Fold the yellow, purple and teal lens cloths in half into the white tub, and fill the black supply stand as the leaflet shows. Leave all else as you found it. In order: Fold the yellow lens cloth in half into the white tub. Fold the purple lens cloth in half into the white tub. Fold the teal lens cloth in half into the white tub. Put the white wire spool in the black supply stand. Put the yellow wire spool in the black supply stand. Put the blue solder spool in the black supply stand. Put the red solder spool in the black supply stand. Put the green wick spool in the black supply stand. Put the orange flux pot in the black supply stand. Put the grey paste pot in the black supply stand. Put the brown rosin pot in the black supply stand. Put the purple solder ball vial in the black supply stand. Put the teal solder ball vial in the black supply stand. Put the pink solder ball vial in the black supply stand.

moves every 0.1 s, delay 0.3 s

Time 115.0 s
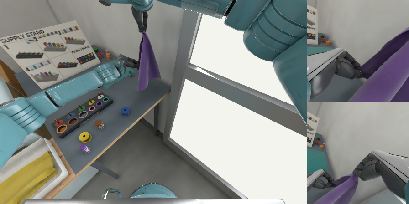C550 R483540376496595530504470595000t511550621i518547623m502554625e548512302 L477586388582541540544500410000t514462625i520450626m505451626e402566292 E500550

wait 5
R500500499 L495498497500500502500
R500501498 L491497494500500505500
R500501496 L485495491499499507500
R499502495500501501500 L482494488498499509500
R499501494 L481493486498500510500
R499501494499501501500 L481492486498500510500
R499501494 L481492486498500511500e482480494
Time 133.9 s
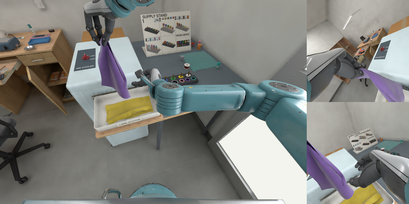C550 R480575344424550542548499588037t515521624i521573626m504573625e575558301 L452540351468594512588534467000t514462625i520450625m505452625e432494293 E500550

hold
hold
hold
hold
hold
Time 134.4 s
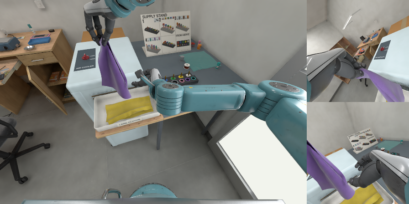C550 R480575344424550542548499588037t515521624i521573626m504573625e575558301 L452540351468594512588534467000t514462625i520450625m505452625e432494293 E500550

hold
hold
hold
hold
R498502499500501501500
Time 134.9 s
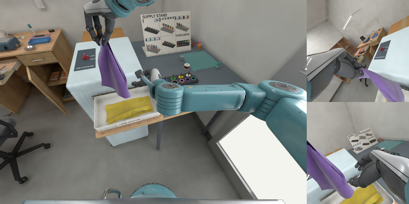C550 R480575344424550542548499588037t515521624i521573626m504573625e575558301 L452540351468594512588534467000t514462625i520450625m505452625e432494293 E500550

R496505498501501503500e495514496
R494508498502501504500e493521494
R492510498503502504500e492522493
R491510499503502504500e491521493
R492510499502502504500e491520493
R492511499502502504500e492519493
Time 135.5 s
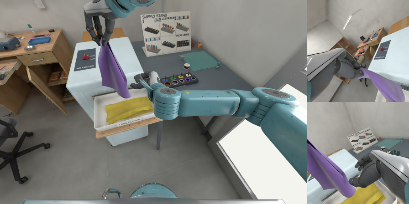C550 R477578343423545545550500587037t515521624i521573626m504573625e573565299 L452540352468594512588534467000t514462625i520450625m505452625e432494293 E500550

R492511500502501504500e492518492
R491510501502501503500e492517492
R492510501502501503500e491515492
R492510502e492513493
R492510503e491511494
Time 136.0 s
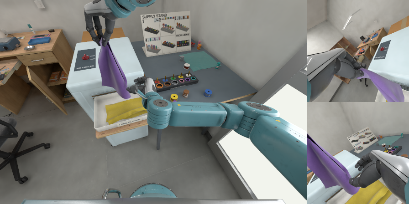C550 R473584343421538548552500585037t515521624i521573626m504573625e568575295 L452540352468594512588534467000t514462625i520450625m505452625e432494293 E500550

R493509505
R493508507
R493507508
R494504510
R496502511
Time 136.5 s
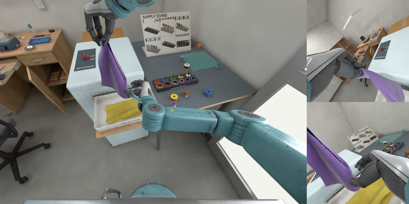C550 R468589346421536549553500585037t515521624i521573626m504573625e564580293 L452540352468594512588534467000t514462625i520450625m505452625e432494293 E500550

R496500512
R496500513
R497498512
R498494509
R499491505e498493505
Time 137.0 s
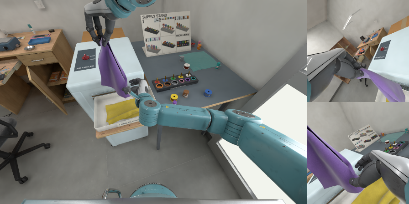C550 R466590352421536549553500585037t515521624i521573626m504573625e560579293 L452540352468594512588534467000t514462625i520450625m505452625e432494293 E500550

R500490503e500493505
R501491502e500495504
R500493501e500496502
R500495500
hold
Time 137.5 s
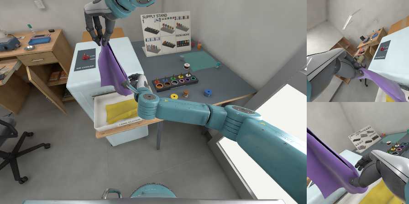C550 R465585355421536549553500585037t515521624i521573626m504573625e560576295 L452540351468594512588534467000t514462625i520450625m505452625e432494293 E500550

hold
hold
hold
hold
hold
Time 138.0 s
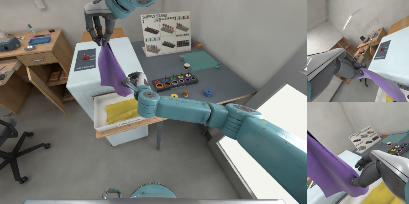C550 R465584355421536549553500585037t515521624i521573626m504573625e560576296 L452540352468594512588534467000t514462625i520450625m505452625e432494293 E500550

hold
hold
hold
Rt500505500i500494500m500495500
hold
R501500500t500505500i500494500
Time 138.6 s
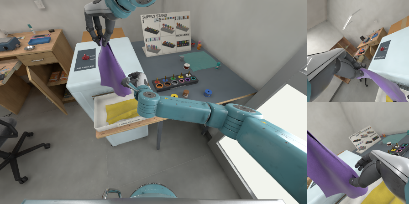C550 R465584355421536549553500585037t515521624i521573626m504573625e560576296 L452540352468594512588534467000t514462625i520450625m505452625e432494293 E500550

Rt500505500i500494500m500495500
Rt500504500i500494500m500495500
Rt500504500i500494500m500495500
Rt500505500i500493500m500495500
Ri500494500m500495500
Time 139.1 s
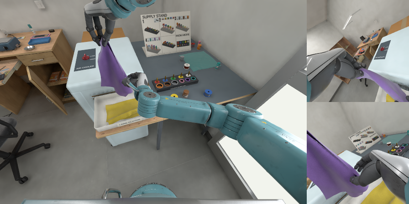C550 R465584355421536549553500585022t515528624i521564626m504565625e560576296 L452540352468594512588534467000t514462625i520450625m505452625e432494293 E500550

Rt500505500i500493500m500495500
Rt500505500i500493500m500495500
Rt500505500i500493499m500495500
Rt500505500i500492498m500495500
Rt499505500m500495500
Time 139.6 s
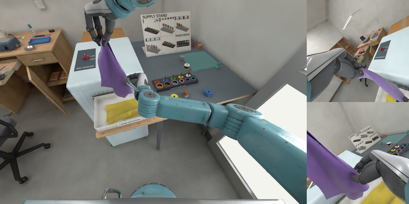C550 R465584355421536549553500585009t516533625i521556626m504559625e560576296 L452540352468594512588534467000t514462625i520450625m505452625e432494293 E500550

Rt499506500m500495500
Rt500508500m500494500
Rt500503499m500494500
Rt501509498m500497499
Rt501516495i499491497m500496497
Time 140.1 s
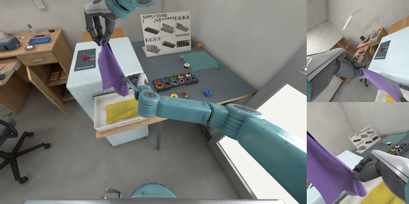C550 R465584355421536549553500585000t515536626i521551626m504553626e560576296 L452540352468594512588534467000t514462625i520450625m505452625e432494293 E500550

Rt502522492i498488495m500495496
Rt502523492i498487495m501493496
hold
Ri500487495
hold
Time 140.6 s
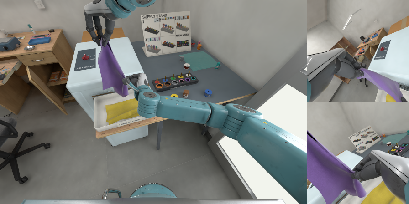C550 R465584355421536549553500585000t514537626i520551626m504551626e560576296 L452540352468594512588534467000t514462625i520450625m505452625e432494293 E500550

R501500499
hold
hold
hold
R501500500
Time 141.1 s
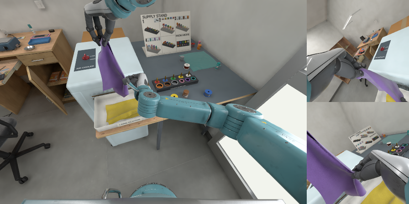C550 R466584355421536549553500585000t515537626i522550626m505551626e560576296 L452540352468594512588534467000t514462625i520450625m505452625e432494293 E500550

hold
hold
hold
R501500499
hold
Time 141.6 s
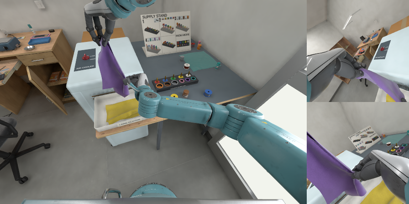C550 R466584355421536549553500585000t515537626i522550626m505551626e561576296 L452540352468594512588534467000t514462625i520450625m505452625e432494293 E500550

hold
hold
hold
hold
hold
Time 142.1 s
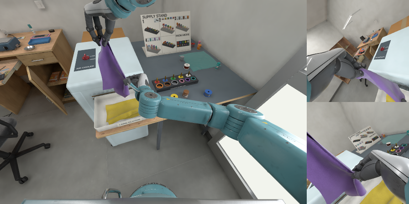C550 R466584354421536549553500585000t515537626i522550626m505551626e561576295 L452540352468594512588534467000t514462625i520450625m505452625e432494293 E500550

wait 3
Rt502522492m500494497
Rt501514495i498495498m499499498
Rt500502497i499505499m499506499
Rt500496498i499511500m499510499
Rt501495499i500513500m500510500
Rt501494500i500511500
Ri500503500m500502501
Rt500499500
Ri500498500
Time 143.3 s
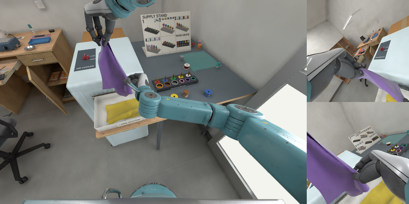C550 R466584354421536549553500585013t515533624i521562626m504561625e561576295 L452540352468594512588534467000t514462625i520450625m505452625e432494293 E500550

hold
hold
hold
hold
hold
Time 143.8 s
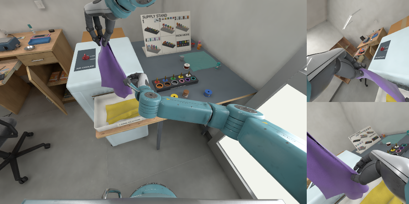C550 R466584354421536549553500585014t515532624i521561625m504561626e561576295 L452540352468594512588534467000t514462625i520450625m505452625e432494293 E500550

hold
hold
hold
R502500501
R504499503
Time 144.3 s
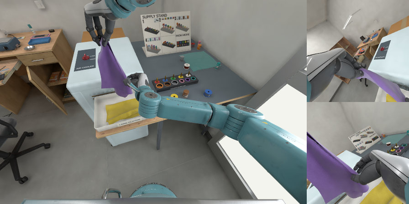C550 R466584354421536549553500585014t515532624i521561625m504561626e561576295 L452540352468594512588534467000t514462625i520450625m505452625e432494293 E500550

R505499503
R505498503
R505499503
R505499503
R505499503
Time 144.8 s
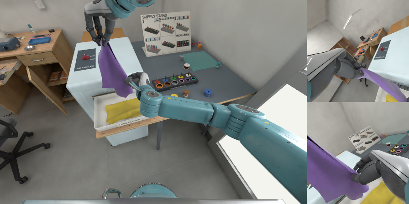C550 R468584355421536549553500585014t515532624i521561625m504561626e562576295 L452540352468594512588534467000t514462625i520450625m505452625e432494293 E500550

R505499503
R505499503
R505499503
hold
hold
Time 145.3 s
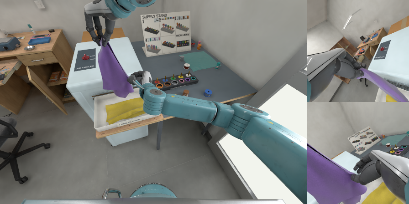C550 R471583357421536549553500585014t515532624i521561625m504561626e565575295 L452540352468594512588534467000t514462625i520450625m505452625e432494293 E500550

hold
hold
hold
hold
hold
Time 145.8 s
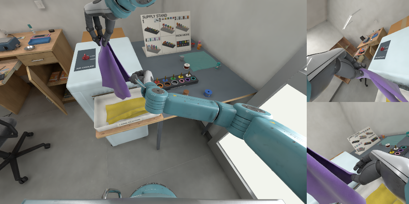C550 R472583358421536549553500585014t515532624i521561625m504561626e565575295 L452540352468594512588534467000t514462625i520450625m505452625e432494293 E500550

hold
hold
hold
hold
hold
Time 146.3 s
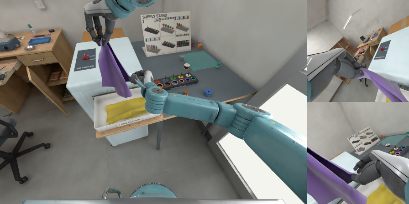C550 R471583358421536549553500585014t515532624i521561625m504561626e565575295 L452540352468594512588534467000t514462625i520450625m505452625e432494293 E500550

hold
hold
hold
hold
hold
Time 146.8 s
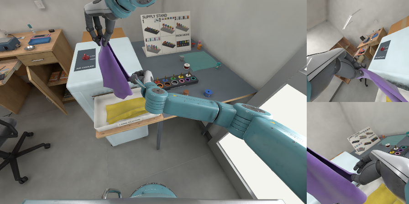C550 R471583357421536549553500585014t515532624i521561625m504561626e565575295 L452540352468594512588534467000t514462625i520450625m505452625e432494293 E500550

hold
hold
hold
hold
hold
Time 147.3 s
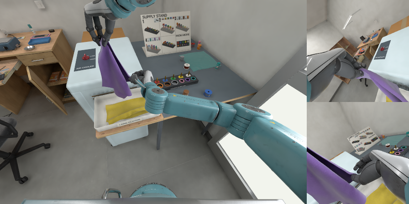C550 R471583357421536549553500585014t515532624i521561625m504561626e565575295 L452540352468594512588534467000t514462625i520450625m505452625e432494293 E500550

hold
hold
hold
hold
hold
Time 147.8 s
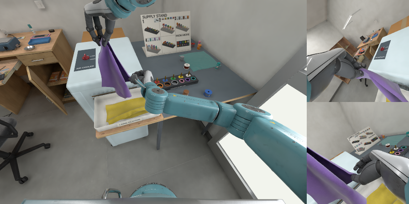C550 R471583358421536549553500585014t515532624i521561625m504561626e565575295 L452540352468594512588534467000t514462625i520450625m505452625e432494293 E500550

hold
hold
hold
hold
hold
